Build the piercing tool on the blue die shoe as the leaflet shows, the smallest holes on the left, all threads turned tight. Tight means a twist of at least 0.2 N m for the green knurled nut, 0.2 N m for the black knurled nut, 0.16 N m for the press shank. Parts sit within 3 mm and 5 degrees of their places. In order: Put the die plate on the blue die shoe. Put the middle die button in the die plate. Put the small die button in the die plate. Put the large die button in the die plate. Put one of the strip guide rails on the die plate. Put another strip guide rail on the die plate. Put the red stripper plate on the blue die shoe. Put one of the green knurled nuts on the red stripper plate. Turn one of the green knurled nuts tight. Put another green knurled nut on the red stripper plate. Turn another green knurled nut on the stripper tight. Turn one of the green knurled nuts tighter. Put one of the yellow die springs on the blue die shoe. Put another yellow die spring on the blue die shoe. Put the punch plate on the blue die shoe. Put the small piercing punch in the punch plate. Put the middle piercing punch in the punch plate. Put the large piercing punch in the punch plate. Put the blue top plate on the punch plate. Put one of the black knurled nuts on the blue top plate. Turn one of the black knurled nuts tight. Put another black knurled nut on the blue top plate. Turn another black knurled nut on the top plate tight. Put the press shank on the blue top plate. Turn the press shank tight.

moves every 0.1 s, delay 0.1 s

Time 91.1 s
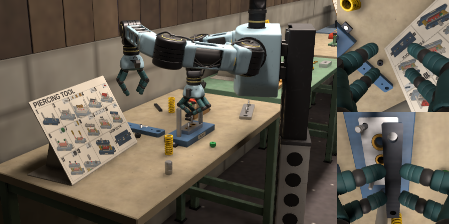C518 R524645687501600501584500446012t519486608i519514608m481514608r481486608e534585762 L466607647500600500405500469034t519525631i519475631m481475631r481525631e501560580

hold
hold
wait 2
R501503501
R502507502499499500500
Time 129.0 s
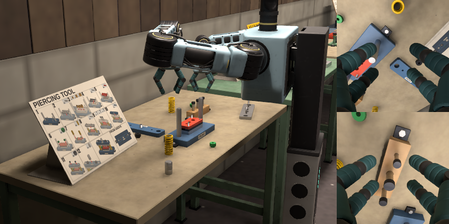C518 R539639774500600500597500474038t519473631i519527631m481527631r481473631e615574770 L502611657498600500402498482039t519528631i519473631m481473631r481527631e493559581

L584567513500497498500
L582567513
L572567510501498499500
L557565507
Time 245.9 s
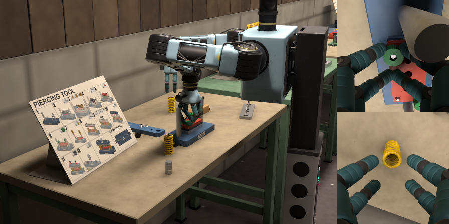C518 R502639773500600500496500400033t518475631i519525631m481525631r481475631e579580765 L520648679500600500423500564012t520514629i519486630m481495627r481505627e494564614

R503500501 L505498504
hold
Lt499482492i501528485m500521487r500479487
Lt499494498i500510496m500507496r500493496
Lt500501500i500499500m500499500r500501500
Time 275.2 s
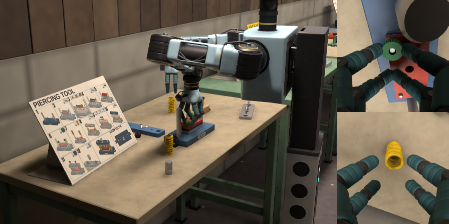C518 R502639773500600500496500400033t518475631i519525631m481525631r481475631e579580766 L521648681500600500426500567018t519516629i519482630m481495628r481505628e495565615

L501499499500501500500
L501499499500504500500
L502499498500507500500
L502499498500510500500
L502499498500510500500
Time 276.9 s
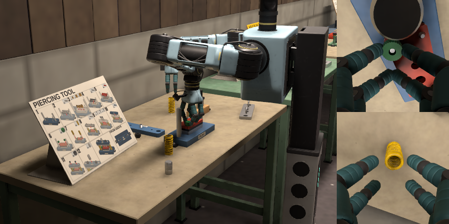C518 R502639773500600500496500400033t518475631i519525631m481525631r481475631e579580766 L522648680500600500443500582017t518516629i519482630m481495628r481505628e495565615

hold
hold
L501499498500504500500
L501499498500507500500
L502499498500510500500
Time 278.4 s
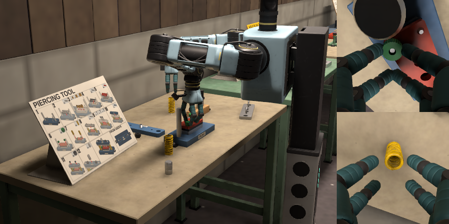C518 R502639773500600500496500400033t518475631i519525631m481525631r481475631e579580766 L522648680500600500455500589017t519516629i519482630m481495628r481505628e494565614

L501499497500511500500
hold
hold
hold
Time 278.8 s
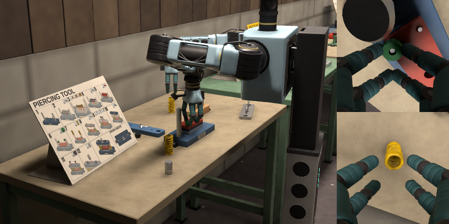C518 R502639773500600500496500400033t518475631i519525631m481525631r481475631e579580766 L522648679500600500464500593017t519516629i519482630m481495628r481505628e494565614

hold
L501500498500505500500
L501500498500508500500
L501500497500511500500
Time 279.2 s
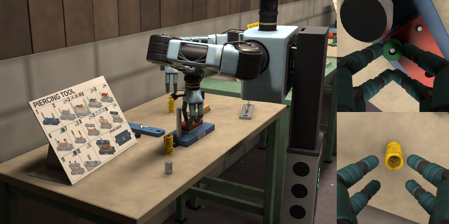C518 R502639773500600500496500400033t518475631i519525631m481525631r481475631e579580766 L523648679500600500466500594017t519516629i519482630m481495628r481505628e494565614

L501499497500511500500
hold
L503499499500505500500
hold
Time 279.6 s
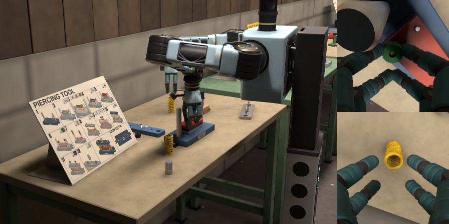C518 R502639773500600500496500400033t518475631i519525631m481525631r481475631e579580766 L522648679500600500476500597016t519516629i519483630m481495628r481505628e494565613

hold
Lt500478490i500536476
hold
L503499499501502500500
L503499499501505500500
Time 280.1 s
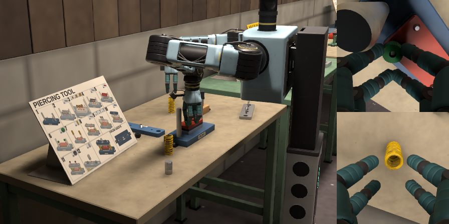C518 R502639773500600500496500400033t518475631i519525631m481525631r481475631e579580766 L522648679500600500478500597016t519516629i519483630m481495628r481505628e494565613

L503499498500508500500
L503499498500510500500
L504499498500509500500
hold
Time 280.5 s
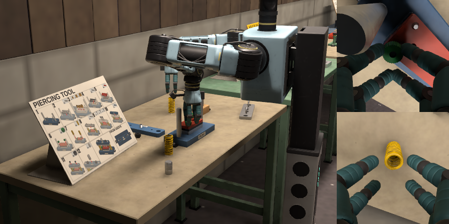C518 R502639773500600500496500400033t518475631i519525631m481525631r481475631e579580766 L522648678500600500486500599016t519516629i519484630m481495628r481505628e494565613

hold
hold
hold
R502502499 Lt499488496i501520491m500516491r500484491
R502506498 Lt499500500i500499500m500499500r500499500
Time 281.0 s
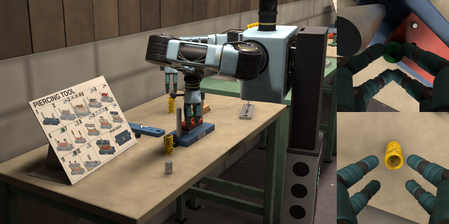C518 R502639773500600500496500400033t518475631i519525631m481525631r481475631e579580766 L522648678500600500489500599016t520516629i519484630m481495628r481505628e494565613

R502513498 Lt500502500i500498500m500498500r500502500
R502520498 Lt500504500i500496500m500496500r500504500
R501524498 L502500499
R500525498t500505500i500495500m500496500r500505500
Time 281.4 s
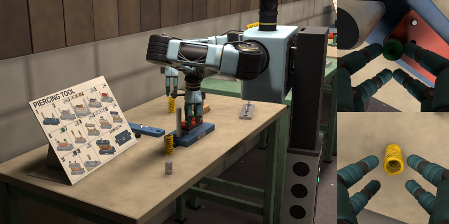C518 R503644773500600500496500400033t518475631i519525631m481525631r481475631e579582765 L523648678500600500489500599024t520520630i519480630m481492628r481508629e494565613

R500521498 Lt500499500m500496501r500505501
R501516498t500505500i500495500m500496500r500505500 L500498499t500500501m500490502r500510502
Rt500505500i500495500m500496500r500505500 L500492499t499501501i500500501m500489502r500511502
Rt500505500i500495500m500496500r500505500 L501483498t499504501i500497501m500489502r500511502
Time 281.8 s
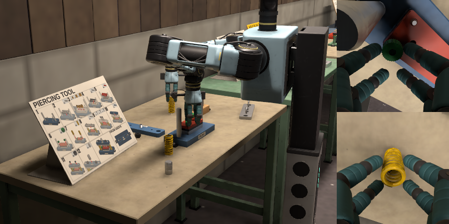C518 R502650773500600500496500400024t518480631i519520631m481521631r481480631e578584765 L523648678500600500489500599025t520520630i519479630m481487629r481513629e494565613

Rt500505500i500495500m500496500r500505500 L500467496t499504500m500492501r500508501e500482491
Rt500505500i500495500m500496500r500505500 L497454493i500497500m500495501e500475485
Rt500505500i500495500m500496500r500505500 L490447481500499500500i500498500e499472471
Ri500495500m500496500r500499500 L482449469500498499500
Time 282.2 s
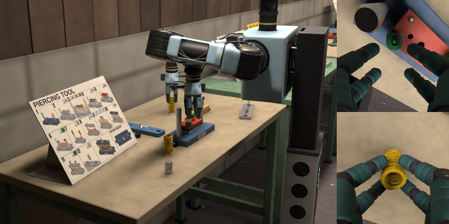C518 R503651773500600500496500400010t518487631i519514631m481517631r481485631e578585765 L522637677500600501489499599032t518525631i519476631m481476631r481524631e494560611

Rt500501499i500498499m500499499r500502499 L473461453499496499500m500499500
Rt500507497i500489495m500488496r500513495 L466476442499495499500
Rt500512494i500483491m500482492r500521491 L462491436499494500500
R500498499 L461504435499494500500
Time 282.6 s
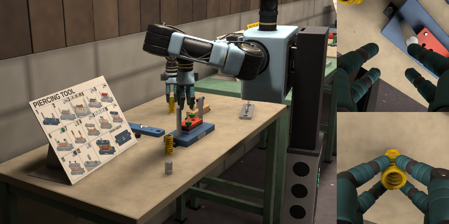C518 R503651773500600500496500400001t518491630i519509630m481514631r481487631e578585765 L513626663500600501485499599033t518525631i519475631m481475631r481525631e493554594

R500493499t500507496m500484493r500517492 L464520439499495500500
R501485498t500506498i500489495r500516493 L469534445499495500500e512517448
R504471493t500505498m500485494e504488504 L478537459e509516466
R507459487 L487531474e505513481
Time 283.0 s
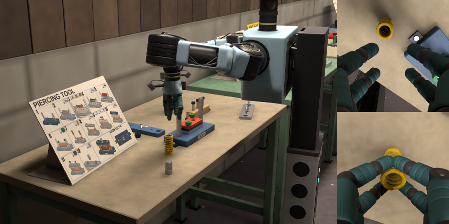C518 R503649773500600500496500400000t519494629i519507629m481513630r481488631e578584765 L501632645501600501479499598033t518525631i519475631m481475631r481525631e496558572

R514448474 L494520486
R520443461t499507496i500487493m500484492r500518491
R526440449t499508496i500486492m500482491r500519490
R530439442i500485492r500520490
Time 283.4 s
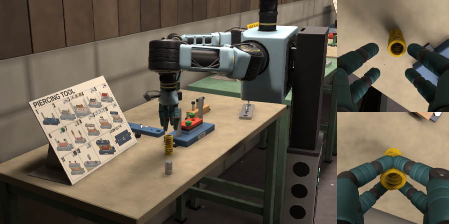C518 R506633764499600500496500400000t519496628i519505628m481513630r481488631e583579767 L499638640500600500478500598033t518525631i519475631m481475631r481525631e497561567

R532438438
R532440436
R533445436i500488494
R533452436
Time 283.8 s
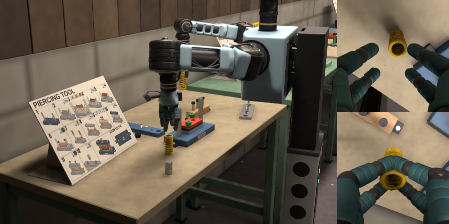C518 R516614745499600501496501400000t519497627i519504627m481513630r481488631e587573769 L499639640500600500478500598033t518525631i519475631m481475631r481525631e497561567

R533466436
R533478436t500504498i500489494m500483492r500519491
R531490439e485492495
R529498444
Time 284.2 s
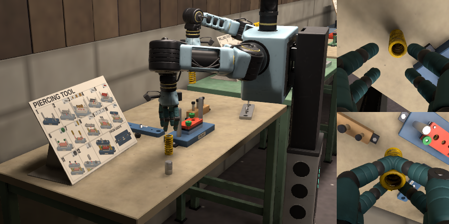C518 R524604727499600501496501400000t519497627i519504628m481513630r481487631e585570768 L499639640500600500478500598033t518525631i519475631m481475631r481525631e497561567

R523509455
R518517467i500490495m500484493r500518491
R511522480
R506520490499500500500t499503499m500485493
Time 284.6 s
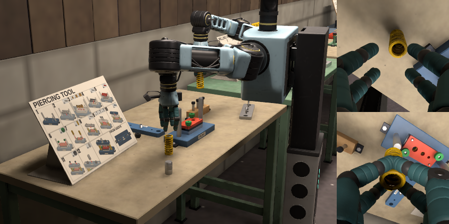C518 R532606711500600501496501400000t520497627i519504628m481513630r481487631e581569767 L499639640500600500478500598033t518525631i519475631m481475631r481525631e497561567

R503514496
Ri500491495
Rr500518492
Rt499502499i500492496m500486494r500517492
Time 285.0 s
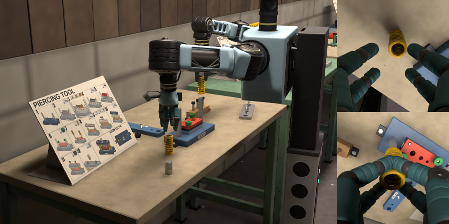C518 R533611709500600500496500400000t519497627i519504628m481513630r481487631e581571767 L499639640500600500478500598033t518525631i519475631m481475631r481525631e497561567

hold
Rm500487494r500516493
hold
Ri500493496
L501499500
Rt499502499
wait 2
R500503499501500500500 L501500500
R499507500502499499500
R499510500
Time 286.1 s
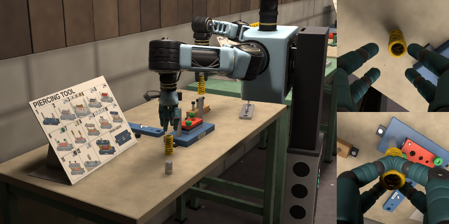C518 R533611709500600500496500400000t519497628i519504628m481513630r481487631e581571767 L499638640500600500478500598033t518525631i519475631m481475631r481525631e497561567

R500510500
R501509499
R501507499
R501506499
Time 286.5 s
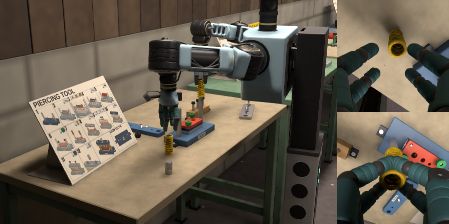C518 R532614709501600502497502400000t519497628i519504628m481513630r481487631e580572767 L499639640500600500478500598033t518525631i519475631m481475631r481525631e497561567

R501505499
R501504500
hold
hold
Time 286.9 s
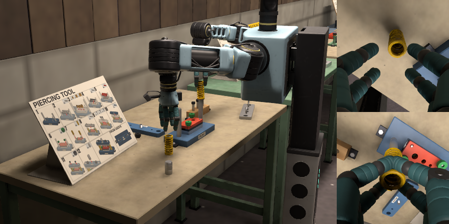C518 R532616709501600502497502400000t519497628i519504628m481513630r481487631e580573767 L499639640500600500478500598033t518525631i519475631m481475631r481525631e497561567

hold
hold
R501502499
R501506499
R502514499
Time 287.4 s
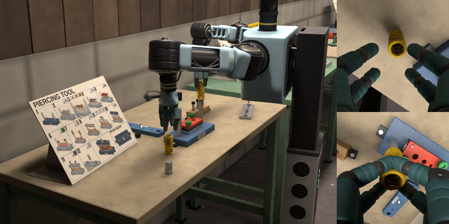C518 R532617709501600502497502400000t519497628i519504628m481513630r481487631e580573767 L499639640500600500478500598033t518525631i519475631m481475631r481525631e497561567

R502521499
R502531500
R501539500
R501544500
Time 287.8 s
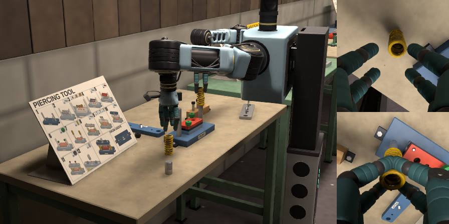C518 R533625709501600502497502400000t519497628i519504628m481512630r481487631e580576767 L499639640500600500478500598033t518525631i519475631m481475631r481525631e497561567

R500546500
R499543500i500491496m500486494r500517492
R499536500i500491496
R499526500t499498500i500497498m500491496r500511495
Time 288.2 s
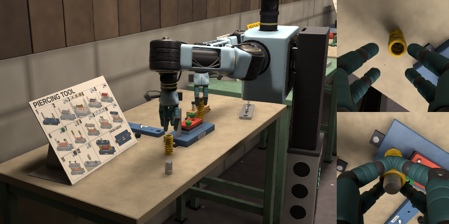C518 R533637709501600502497502400000t519497628i519505628m481512630r481487631e582582766 L499638640500600500478500598033t518525631i519475631m481475631r481525631e497561567

R499517500t499489503i500508502m500501500r500500499
R499509500t499484503i500516503m500508501r500493500
Rt499484503i500516503m500508502r500492501
Rt500489501i500514502m500508501r500492501
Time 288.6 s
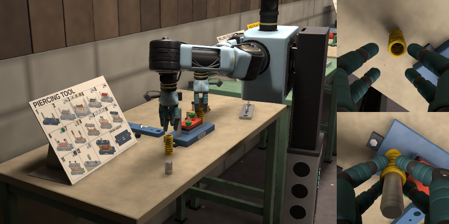C518 R533645709501600502497502400013t519484630i519514630m481517630r481483631e582585766 L499639640500600500478500598033t518525631i519475631m481475631r481525631e497561567

Rt500496501i500507501m500504501r500496501
Rt501500500i500502500m500501500r500499500
Rt500501500i500499500
R501495500t500501500 L501503502
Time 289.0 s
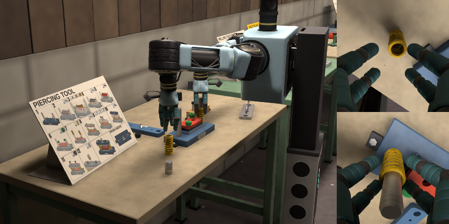C518 R533645709501600502497502400029t519478631i519523631m481522631r481478631e582585766 L499639640500600500478500598033t518525631i519475631m481475631r481525631e497561567

R501488500 L500509505
R501475501t500488500i500511500m500512500r500488500e499486502 L500514507
R502460503t500478500i500521500m500522500r500478500 L501514505
R504449512500496500500 L501517502
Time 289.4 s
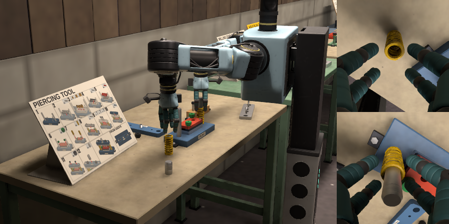C518 R533640709501600502497502400039t519472632i519527631m481527631r481473631e582583766 L498642642500600500478500598033t518525631i519475631m481475631r481525631e496562569

R509444525500491500500 L501521500500499500500
R516450542500484500500 L501523499t500496500i500504500m500505500r500495500
R524463556500477499500 L502520500
R531478564500471499500 L502514500t500496500i500504500m500505500r500495500
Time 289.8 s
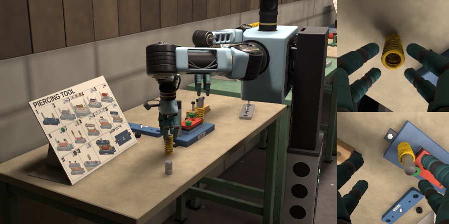C518 R535624718500600501507501400069t519457631i519542631m481543631r481457631e589576769 L498648642501600500478500597030t518523631i519477631m481477631r481523631e495565571

R537489566500467499500 Lt500496500i500504500m500505500r500495500
R542495564500465499500i500501500 Lt500496500i500504500m500505500r500495500
R546498561500464499500 Lt500496500i500504500m500505500r500495500
R550501556500464499500 Lt500496500i500504500m500505500r500495500
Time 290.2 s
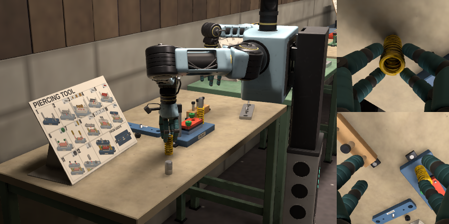C518 R547620739500600500542500409069t519457631i519543631m481543631r481457631e613572771 L499651642500600500478500597020t518518631i519482631m481483631r481517631e495567572

R554503552501463499500 Lt500496500i500504500m500505500r500495500
R558512548501463500500e571491466 Lt500496500i500504500m500505500r500495500
R563526544501463500500e567491459 Lt500501500i500502500r500497500
R566541539500465500500e562491455 Lt500493497i500512495m500511495r500489495
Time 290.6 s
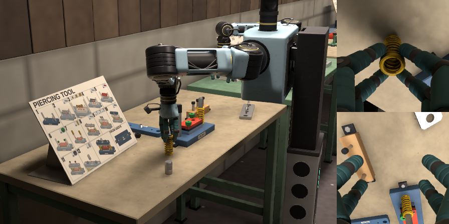C518 R561621754500600500571500429070t519457631i519543631m481543631r481457631e637569763 L499651642500600500478500597014t518514631i519485631m481488631r481512631e495567572

R570552534500466499500e553489454 Lt500485493i500523489m500522488r500479488
R568557528501471499500e542488458 L500497499t500483492i500524487m500522487r500477487
R560559522501476500500e528490468 L500491499t500486494
R546553514501483500500 L498480502i500521489m500519489
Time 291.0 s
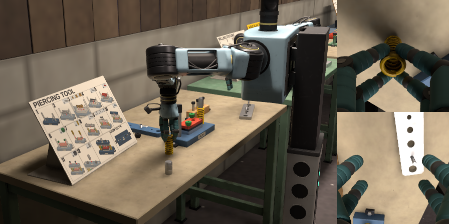C518 R584638766500600499593500463070t519457631i519543631m481543631r481457631e655566749 L499651642500600500478500597005t519510629i519489629m481493629r481508629e495567572

R530543508 L494467508t499489495r500480489
R516528503 L487455519i500520490m500518490
R507515501 L481448532t499488494i500523488m500521488r500478487e496477524
L482444542t499486493i500525486m500523486r500475485e495474535
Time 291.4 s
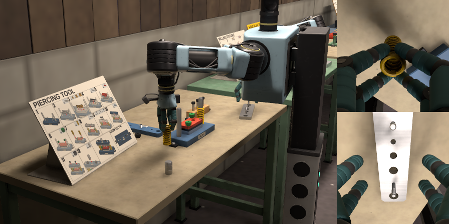C518 R594652769500600499597500474070t519457631i519543631m481543631r481457631e659564744 L496640646500600500477500597004t520509629i519489629m481493629r481508629e495563572

L489442548t499484491i500527483m500525483r500473482
L503441549m500524484
L519441545t498485492i500526484m500523485r500475484
L533443538t497486493i500525485m500519487r500479486
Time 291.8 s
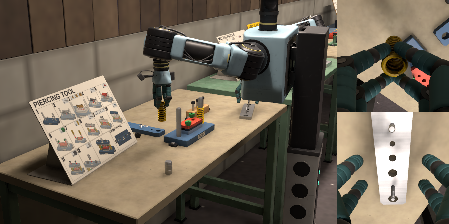C518 R594653770500600500597500474070t519457631i519543631m481543631r481457631e658564745 L493622661500600499477501597002t521509628i519490629m481498627r481503627e493555584

L542448529
R501499498 L542463519
L533484511i500524486m500518488r500480487
L521502504
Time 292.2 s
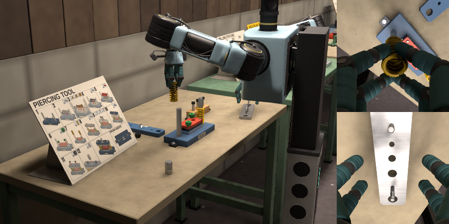C518 R594653769500600500597500474070t519457631i519543631m481543631r481457631e658564745 L505607671500600500477500597002t521509628i519490629m481498627r481503627e495547594

L510513501
L504514499
hold
hold
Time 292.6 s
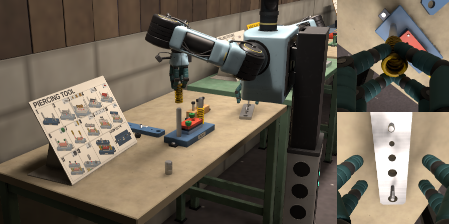C518 R594653769500600500597500474070t519457631i519543631m481543631r481457631e658564745 L509610671500600500477500597002t521509628i519490629m481498627r481503628e495548597

Lt498487494i500523487m500517489r500481488
hold
hold
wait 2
Lt497488494i500522488m500516490r500482489
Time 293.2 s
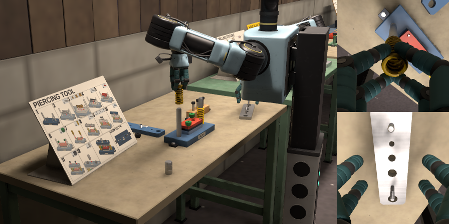C518 R594653769500600500597500474070t519457631i519543631m481543631r481457631e658564745 L509611671500600500477500597002t521509628i519490629m481498627r481503628e495548597

R500499498 L500500498
Lr500483489
Li500521488
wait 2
L501502498500500502500
L501506498500501503500
